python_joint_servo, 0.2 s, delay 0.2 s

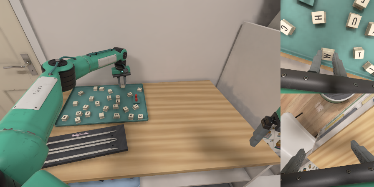R joints 107 52 -89 123 -73 97 -108, 454 -212 230, 0 0 -100, 0 100 0, 110. L joints 90 38 -101 44 98 -82 46, 769 465 49, 0 0 -100, -65 76 0, 25. Torso joints 592. Base. Head 25 38. Camera 135 37 556, 72 33 -61, 42 -91 0
right.servo_j([1.876, 0.915, -1.545, 2.150, -1.268, 1.690, -1.885])
right.gripper.move(0.110)
left.servo_j([1.572, 0.666, -1.768, 0.776, 1.713, -1.427, 0.806])
left.gripper.move(0.025)
torso.move(0.592)
base.move(0.000, 0.000, 0.000)
head.move(0.435, 0.655)

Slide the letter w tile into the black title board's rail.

right.servo_j([1.877, 0.914, -1.544, 2.149, -1.267, 1.691, -1.885])
left.servo_j([1.651, 0.797, -1.783, 1.082, 1.692, -1.454, 0.388])
left.gripper.move(0.000)
head.move(0.433, 0.655)
